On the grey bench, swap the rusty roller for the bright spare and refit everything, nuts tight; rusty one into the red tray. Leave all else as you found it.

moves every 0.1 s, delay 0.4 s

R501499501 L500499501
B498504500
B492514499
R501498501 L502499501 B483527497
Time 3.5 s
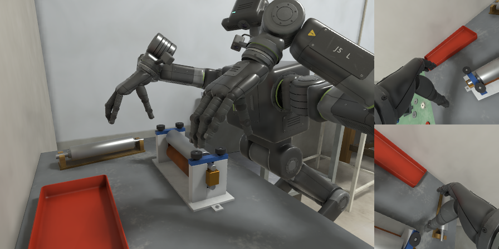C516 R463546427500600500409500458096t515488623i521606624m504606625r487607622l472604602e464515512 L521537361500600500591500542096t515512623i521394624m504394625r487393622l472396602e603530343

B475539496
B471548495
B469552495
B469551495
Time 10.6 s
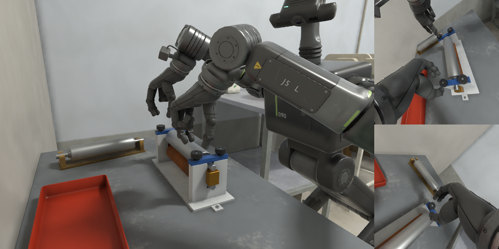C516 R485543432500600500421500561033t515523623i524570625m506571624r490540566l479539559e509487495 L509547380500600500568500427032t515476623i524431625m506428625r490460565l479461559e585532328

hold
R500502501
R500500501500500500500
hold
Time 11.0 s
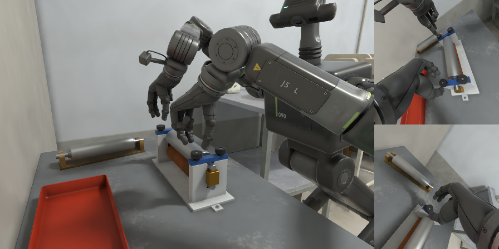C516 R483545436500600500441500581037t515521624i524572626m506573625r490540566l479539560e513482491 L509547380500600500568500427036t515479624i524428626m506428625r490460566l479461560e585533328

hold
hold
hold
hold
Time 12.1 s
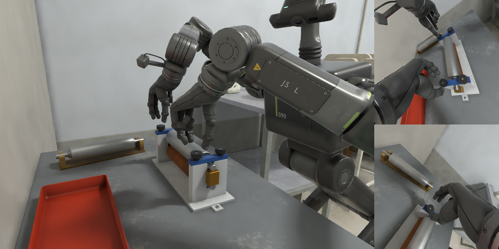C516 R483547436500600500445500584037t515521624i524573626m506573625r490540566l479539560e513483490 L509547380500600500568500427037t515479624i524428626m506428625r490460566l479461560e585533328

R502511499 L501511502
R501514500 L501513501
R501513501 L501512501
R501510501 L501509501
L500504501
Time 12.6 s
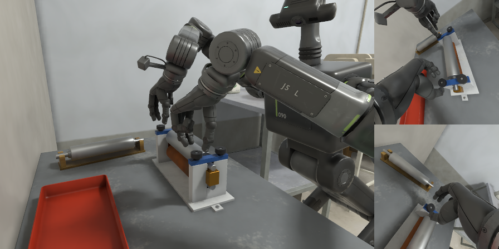C516 R483549436500600500445500584037t515521624i524573626m506573625r490540566l479539560e513483490 L509549380500600500568500427037t515479624i524428626m506428625r490460566l479461560e585533328

hold
hold
L501499501
hold
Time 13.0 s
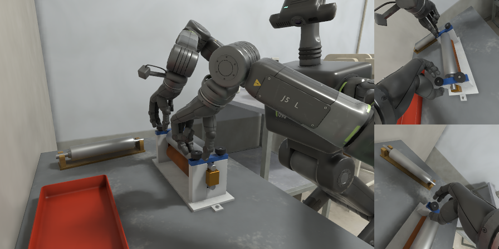C516 R483554435500600500445500584037t515521624i524573626m506573625r490540566l479539560e511485489 L509554380500600500568500427037t515479624i524428626m506428625r490460566l479461560e586536328

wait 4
Rt500506500i500494500m500494500 Lt500494500i500506500m500505500
Rt500511500i500488500m500489500 Lt500489500i500512500m500511500
R501499501500499500500t500503500i500498500m500499500r500500499 Lt500497500i500502500m500501500
Rt501508498i500496498m500497498r500501498l500500498 L501499501499499500500t500492499i499504499m500504499r500500498l500500498
Rt501513496i499495498m500496498r500500497 Lt501487496i499505497m500504497r500500497l501500497
R500499502500496500500t501518495i499491498m500491497r500500497l501500497 L501499501500496500500t501485496i499508498m500508498r500500497
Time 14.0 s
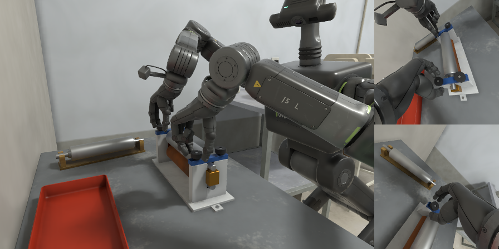C516 R483554435500600500445500584035t515522624i524572626m506572625r490540566l479539560e511486489 L509554380500600500568500427035t515478624i524429626m506429625r490460566l479461560e586536328

R500499502500478500500r500500497 L500498501500478500500r500500497l501499497
R500499502500459500500r500500497l501501498 L500498502500459500500r500500497
R500499502500448500500r500500497l501500498e498496541 L500498502500448501500t501491498i499506499m500504499r500500497l500500498
R500500502500445500500m500495499r500500497l500500498 L500499502500445501500t501488497i499507498m500504498r500500497l500500498
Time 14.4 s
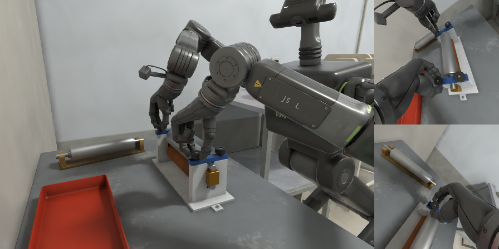C516 R484554435500600500444500583022t515529624i524565625m506565624r490540564l479539558e511486489 L509554380500600500569500427021t515471624i523435625m506435624r490460564l479461558e586536328

R500500502500442500500l500500498 L500499502500442500500t501486496i499508498m500505498l500500498
R500500502500442500500r500501497l500500498e497515556 L499499502500441500500t501485495m500506497r500499497l500499498
R500500502500442500500 L499499502500442500500t502484495i499509497m500507497l500499498e464482521
R500500501500442500500m500495498l500501498 L500498502500442500500i499508498m500507498e464467525
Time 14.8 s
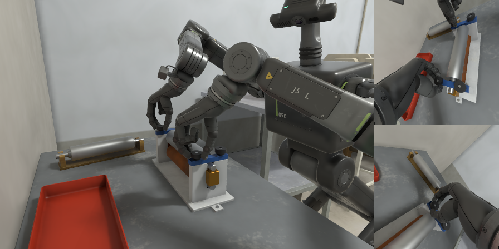C516 R484554435500600500418500557020t515529624i524564625m506564624r490540561l479540556e511484499 L509554380500600500590499457020t515470624i523435625m506436625r490460561l479460555e589534326

R500500501499447500500 L500498501500447500500t503483495r499499499l500499499e470456526
R500500501499452499500t501515496r499501499 L500499501500452499500e474455528
R500500501499459499500 L500499501500458499500e479461527
R500500500499474500500 L500498500500473499500r500499499l500500499
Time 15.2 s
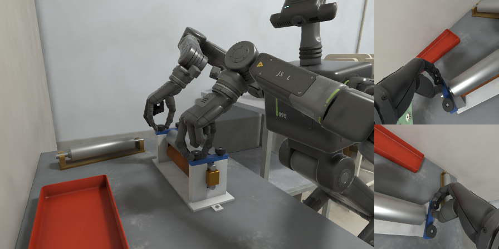C516 R484554435500600501402500480020t515530624i524564625m506564625r490540558l479540553e510489521 L509554380500600500593500536020t514471624i524436625m506436624r490460558l479460553e579528332

R500500500499489500500r500501499l500501499 L500498500500489500500
hold
hold
R486498498495501502500t500511497i499494498m500496498r500501500 L486497495494500501500t503487497i499506498m500505498r500499500e496484510
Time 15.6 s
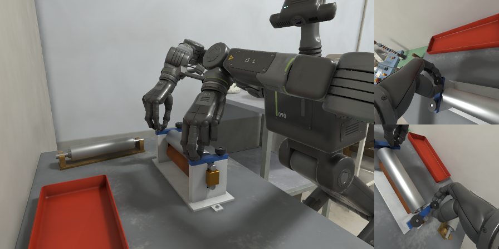C516 R484554436500600501440500420020t516530624i524565625m506564625r490541557l478541552e509499533 L509554380500600500546500589019t514470624i524436625m506436625r490459557l478458552e569512342

R474496494489501505500t500504499i500498499m500499499r499500500 L475495490488500503500t501496499i500502499m500502499e493474518
R475495487485501508500t499502500i500502501m500502501r500499500 L479494483485500505500t501498500i500497501m500498501r500501500e498470516
R492497479486500508500t501500499i500505501m500505501r500499500 L496497478486500504500t498501499i501494501m500495501r500501500e506476506
R508497480488502507500t500492501i500508501m500507502r500500502l500499503 L510497481488502504500t499508501i500491501m500492501r500501502l501502502e510478502
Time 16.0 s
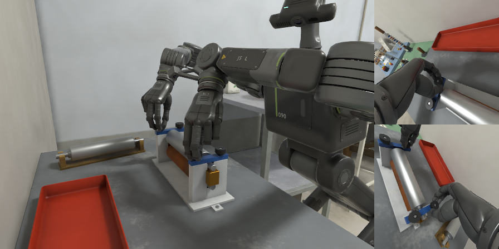C516 R484554436499600500454499411020t516530624i524565625m506564624r490542556l478542551e509501535 L509554380499600500531501595019t514471624i524436625m506436625r490458556l478458551e568510344

R514494486490504506500t500492500i500507500m500507501r500499506 L515495489490505504500t500508500i500492500m500492500r500501506l501502505e512478501
R515496494494507503500t500493501r500499505l501498506 L516497497494507502500r500501506e513481499
R515499499498509501500t501492501l501499504 L515499502498509500500t499506500e514488494
R514500505500511500500t501491501m500501500r500500502l500500503 L513500507500510500500t498508501r500500502l500500502e512494492
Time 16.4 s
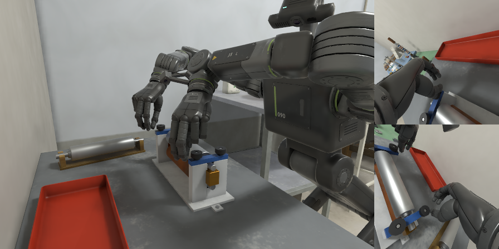C516 R475553431491598483454481413019t516530624i524565625m506564624r490542556l478542551e508504536 L502553374495598481531520593019t514470624i524437625m506436625r490458556l478459551e567500349

R512501510500511500500t501489501r500500502l500500502 L510500512500511500500t499510501r500500502
R507501516500511500500t499488501r500500502 L504500517500511499500t500511502r500500502l500500502
R500501519500511499500t497489501r500500502 L498500519500511499500t502510501r500500502
R493500518500511499500r500500502l501500501 L491500518500511500500t504507501r500500502l500500502
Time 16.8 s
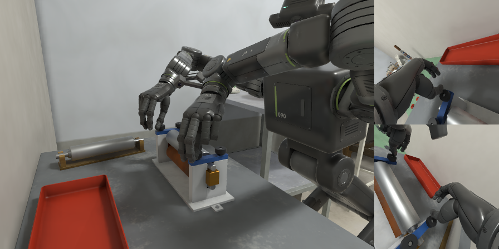C516 R479552426484596475450471419028t514529623i524571625m506571625r490541561l478540555e508504536 L507552370489596473536530589028t516472623i524429625m506429625r490459562l479461555e573492348

R488500514501511500500t495496501r500500502 L486500513500511500500t505503501
R485499508501511500500t495501500 L483500506501511500500t505499501
R484499502500510500500t496503500l500499501 L484499499501510500500t504496500l501500501
R487498496500510501500t499505500 L488499493500510500500t503494500
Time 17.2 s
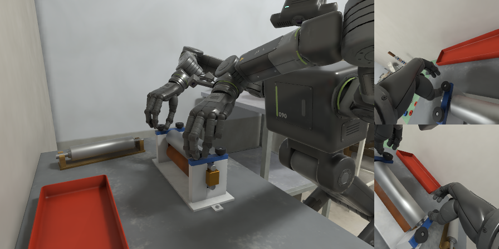C516 R484552431481595477437470428038t519519624i524572625m506571625r490541564l478540558e510505539 L510552375485595474550530581037t511481624i524429625m506428625r490459564l478461558e575491347

R490498491500511501500t501506500 L492499489500510500500t501493500
R496498487500511500500t502505500 L498499487500511500500t499493500
R501499486500510500500t503505499 L503499486500511501500
R508499487501510500500t506504500e495489475 L509499488500511501500t495496499
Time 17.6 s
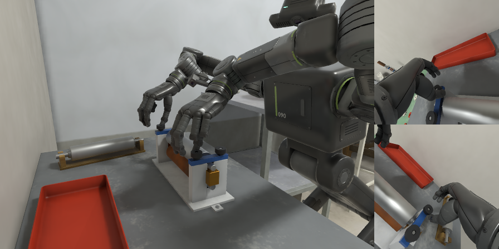C516 R477552435478596481427471438042t513515625i524572625m506571625r490541566l479539559e509505539 L503552379482596478562529573042t516485625i524429625m506428625r490459566l478461559e574492347

R514499490501510500500 L514500492500511500500t493499499
R518499496500511500500t507496501 L517500498500511499500t493503500
R518500503500511500500t505492501 L517500506500511500500t494507501
R514500510500511500500t502491501 L512499513500510500500t497509501
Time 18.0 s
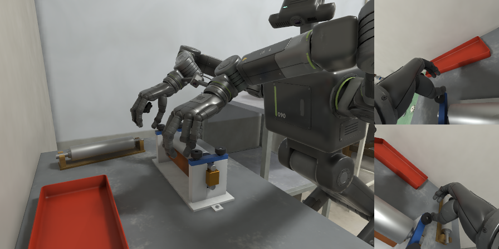C516 R474552432475596484418471450034t510523624i524572625m506571625r490541566l478539560e507503531 L500552375478596480572529563033t521476625i524429625m506428625r490459566l479461560e580494341

R509500515500510500500t498492501 L507499517500510500500t500509501
R502500518500510500500t497494500 L500499518500511500500t502507501
R496500519501511500500t494496500 L494499518500511500500t505505501
R490500517501511500500t493499500 L488499515500510500500t507501500
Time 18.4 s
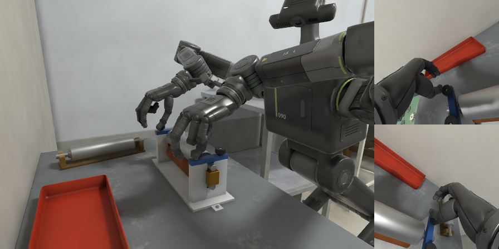C516 R479551429473596488412471462030t519527624i524572625m506571625r490541566l478539560e506499523 L506552373475596484581529551028t513472623i524429625m506428625r490459566l479461560e588496334

R485501512500511500500t493503500 L484500510500510500500t509498500
R483501505500510500500t496505500 L483501502500510500500t508493500
R485499498500510500500t498506500 L485500494501510501500t504492500
R490498491500510500500t500506500 L490499489501510501500t501493500e512504492
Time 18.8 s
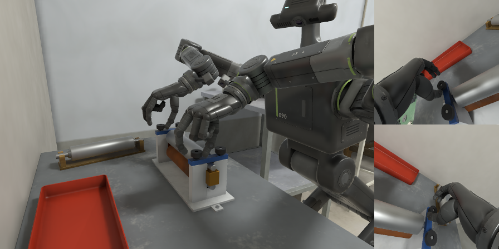C516 R481551435472596492408471476040t520517624i524572625m506571625r490541566l478539560e506498523 L507551379473596487587529539040t508483624i524429625m506428625r490459566l479461560e589497333

R495498488500511501500t502505500 L497498487500511501500t499494499e517504490
R502498486500511501500 L503498486500511500500t496496499
R508499487500510500500t505500500 L509500488500510500500t495500500
R513499490500510500500t506496500 L514500492500510500500t495503501
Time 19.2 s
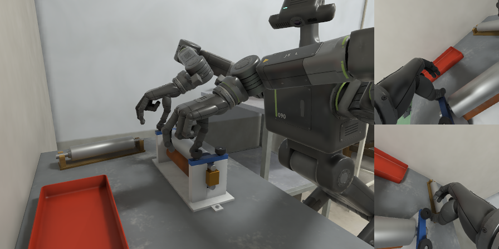C516 R475552439471596497405471490038t512519625i524572625m506571625r490541566l478539560e505498520 L500552381472596492592529526038t519482625i524429625m506428625r490459566l479461560e589499333

R516500496501510500500t505493501 L517500498500511500500t496506501
R517500503501511500500t502490501 L517500506500511500500t498509501
R516500509500511500500t499489502e505489487 L514500512500511500500t500509501
R512500515500510500500t496491501e507485494 L508499517500510500500t502507501
